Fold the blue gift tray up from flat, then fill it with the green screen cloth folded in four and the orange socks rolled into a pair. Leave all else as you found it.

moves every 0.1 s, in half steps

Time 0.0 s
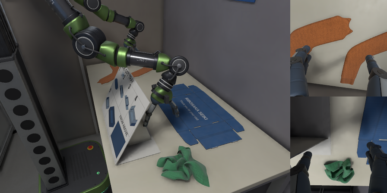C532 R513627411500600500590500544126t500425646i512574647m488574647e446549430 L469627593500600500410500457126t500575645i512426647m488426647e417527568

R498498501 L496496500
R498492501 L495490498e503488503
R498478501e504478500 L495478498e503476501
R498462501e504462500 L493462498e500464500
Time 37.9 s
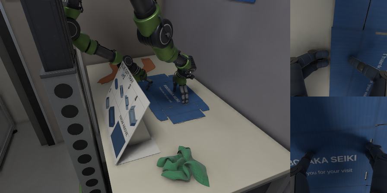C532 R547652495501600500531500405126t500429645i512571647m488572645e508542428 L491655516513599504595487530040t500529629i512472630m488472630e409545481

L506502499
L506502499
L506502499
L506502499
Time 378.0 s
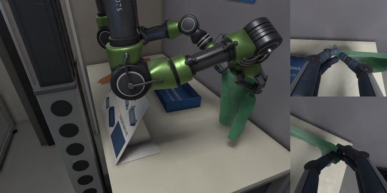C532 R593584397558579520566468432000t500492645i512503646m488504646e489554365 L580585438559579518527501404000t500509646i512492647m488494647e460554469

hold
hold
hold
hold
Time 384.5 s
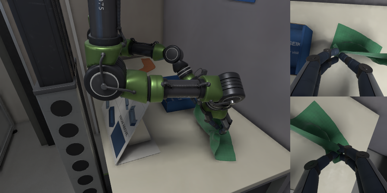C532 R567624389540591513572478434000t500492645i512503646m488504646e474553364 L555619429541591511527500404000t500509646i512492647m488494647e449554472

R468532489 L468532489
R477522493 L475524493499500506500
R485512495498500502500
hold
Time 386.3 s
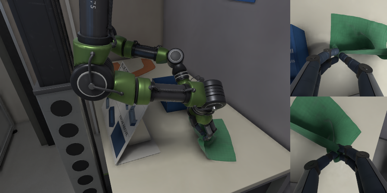C532 R555632390532595504562482423000t500492645i512503646m488504646e465552362 L551628432536593499499500400000t500509646i512492647m488494647e451554471

R470514506498520510500 L527514506501518504500
R481512504498518508500 L536514501502512502500
R498510502499514506500 L543512499
R514510501499512506500 L546512497500506502500
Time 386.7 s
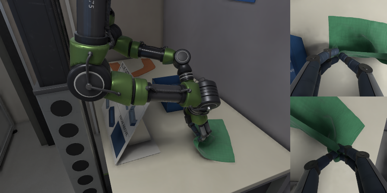C532 R551635390527596499553484417000t500492645i512503646m488504646e464551361 L556631432534594496488500401000t500509646i512493647m488494647e458554469

R527508497501508506500 L546512497500506502500
R535506497501508506500 L546510497500506502500
R540506496 L546512497
R542506496499506504500 L546512495500504500500
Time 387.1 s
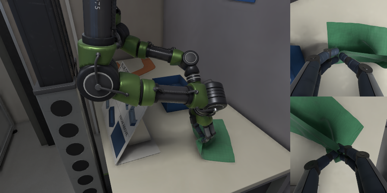C532 R556636390524597498550486415000t500492645i512503646m488504646e470553362 L564633432533594495485500401000t500509646i512493647m488494647e467553468

R540508496499504504500 L544516495
R538510496501504506500 L542520494500502502500
R536514495501502506500 L540522496
R536516495501502506500 L540524496
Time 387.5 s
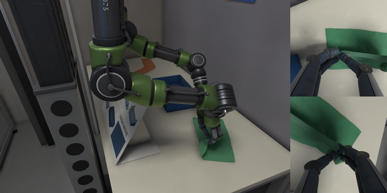C532 R562638389521598498549488414000t500492645i512503646m488504646e477554364 L571636431532594494484499401000t500509646i512492647m488494647e476551466

R538516496501500506500 L540524496502500500500
R536518495 L540526496502500500500
R536518495501500506500 L538526496
R533520497 L536528495
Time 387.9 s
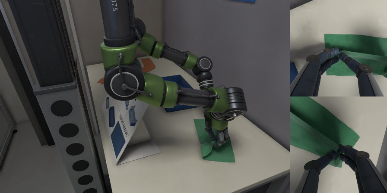C532 R568641389518598498549489413000t500492645i512503646m488504646e486554365 L577640430532595495484500401000t500509646i512492647m488494647e486548464

R529524496501500506500 L533530497
R525526497501500506500 L529530498500500500500
R519522498501500506500 L523526499
R513514499 L515518499
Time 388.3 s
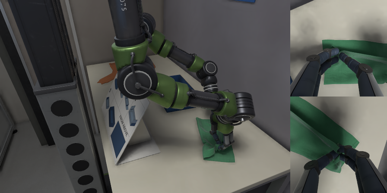C532 R572645388515599499549492413000t500492645i512503646m488504646e494554366 L582645430532595495484500401000t500509646i512492647m488494647e497543463

R506508499
hold
hold
hold
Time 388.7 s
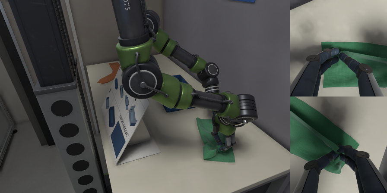C532 R574646388514599499549492413000t500492645i512503646m488504646e496554366 L583646429532595495484500401000t500509646i512492647m488494647e501541462

hold
hold
R498500500 L500500500
R500502500 L502500500498500498500
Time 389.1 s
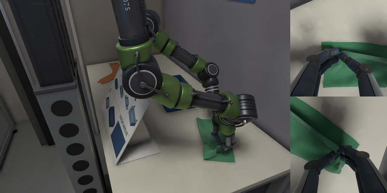C532 R574646388514599499549492413000t500492645i512503646m488504646e496554366 L584646429532595495484500401000t500509646i512492647m488494647e501541462

R504508499 L506502499499500494500
R508512500 L508504500500500492500
R508512500 L508504500500500492500
R506508499 L506502499499500494500
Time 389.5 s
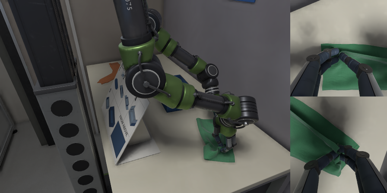C532 R575648388514599499549492413000t500492645i512503646m488504646e498553366 L585647429535594494484500401000t500509646i512492647m488494647e503540462

R504504499 L504500501
hold
hold
hold
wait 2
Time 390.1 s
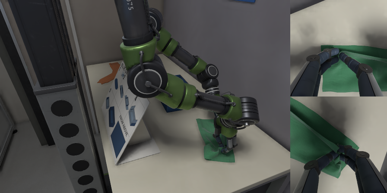C532 R575649388514599499549492413000t500492645i512503646m488504646e499553366 L586648429536593494484500401000t500509646i512493647m488494647e504539461

hold
R498498500i500491496m500490495 L497498504m500511495
R500498498t500505497i500499498m500498498 L497498505t500492495i500505497m500503497
R501498494t500489500i500515500m500514500 L498498508t500509499i500489500m500488500
R502498492t500482501i500520501m500520501 L498498510t500521500i500480500m500480500
R502498492t500476501i500524501m500522501 L500496510t500523501i500478501m500477501
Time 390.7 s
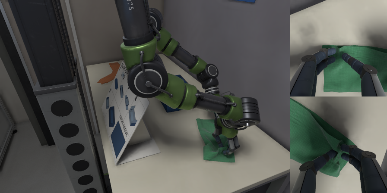C532 R576649387514599499549492413019t500480645i512517646m488517646e499553366 L586648430536593494484500401023t500521646i512481647m488482647e504539462

R504498493t500484501i500517501m500517501 L498496510t500516500m500484500
R504496493t500492500 L498494510t500506500m500492500
R504496493t500498500 L498494510
R504494493 L500494510
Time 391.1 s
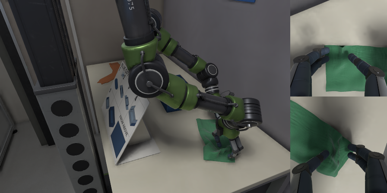C532 R577648385514599499549492413044t500469645i512530647m488529647e500553366 L586647432536593494484500401044t500531646i512470647m488470647e503540463

R504492493 L500492510
R502490492 L498490510
R502488492 L498486510
R502482492 L498482510
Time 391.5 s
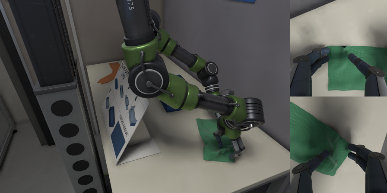C532 R577647384514599499549492413044t500469645i512530647m488529647e500553366 L586646433536593494484500401044t500531646i512470647m488470647e502541463

R502476492 L498478510
R503468495 L498468510
R501462494 L498460510
R501456494 L498454510
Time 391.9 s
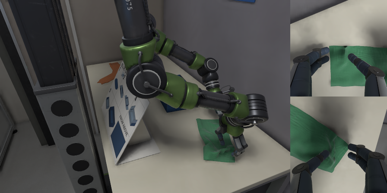C532 R578642383514599499549492413044t500469645i512530647m488529647e499553366 L586641434536593494484500401044t500531646i512470647m488470647e497543465

R499452494 L498452508
R501454496 L498454508
R500460498 L497462505
R500474498 L497472504
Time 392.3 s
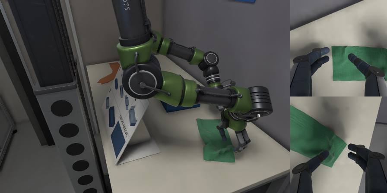C532 R578636382514599499549492413044t500469645i512530647m488529647e497554365 L586635435536593494484500401044t500531646i512470647m488470647e492546466

hold
R498494500
hold
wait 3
R497500505500502502500t500492500i500508500m500509500 L495496505
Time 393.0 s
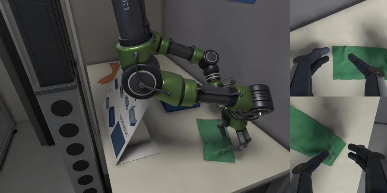C532 R578635382514599499549492413044t500469645i512530647m488529647e496554365 L586633435536593494484500401044t500531646i512470647m488470647e490546466

R496502511500506502500t500487500i500513500m500514500 L492494511500498500500
R493506523501514504500 L485490523502496500500
R491510533503522505500 L477486534504496501500
R489512543503528507500 L470484545504494503500
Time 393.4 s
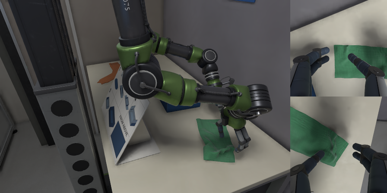C532 R578636385512599498544493411068t500457645i512542647m488542647e496554366 L585632438536593495485501401044t500531646i512470647m488470647e488548467

R488514547503530507500 L467482548505494503500
R488516549504532509500 L467480550505492503500
R488516549504532509500 L467480550505494503500
R490516549504532509500 L465482552505494503500
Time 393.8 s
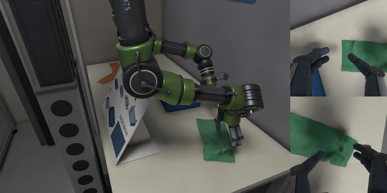C532 R576638392507600498529496404070t500456645i512543647m488543647e496554366 L580630446534594499488503401044t500531646i512470647m488470647e481550469

R490516549504532509500 L467480550505494503500
R490516549504532509500 L467480550505492503500
R488518549505532507500 L467480550505492503500
R491522545503530505500 L465480550505492503500
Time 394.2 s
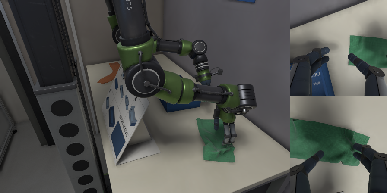C532 R575641400502600500512499401070t500456645i512543647m488543647e497554367 L575627454533594503492506400044t500531646i512470647m488470647e474552470

R491530541501526504500 L465482550505494503500
R495540536502520502500 L467480548504494503500
R498546530502516502500 L470482547504494503500
R499540524502512500500 L476484538504494503500
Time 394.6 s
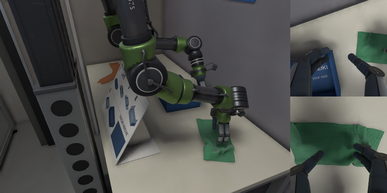C532 R574646405500600500501500400070t500456645i512543647m488543647e499553368 L571624460531595505495507400044t500531646i512470647m488470647e469553471

R499530516500510500500 L480490528
hold
hold
R498502502
